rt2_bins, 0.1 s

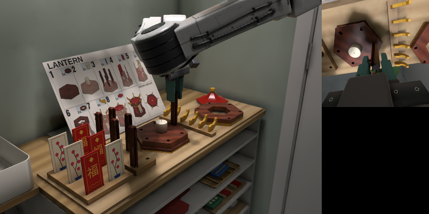R 743 -14 145, 0 0 -100, 1 -100 0, 27. Base. Camera 91 784 527, 62 -69 -38, -75 -66 -1

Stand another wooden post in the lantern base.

0 128 129 135 128 128 128 181 128 128 128
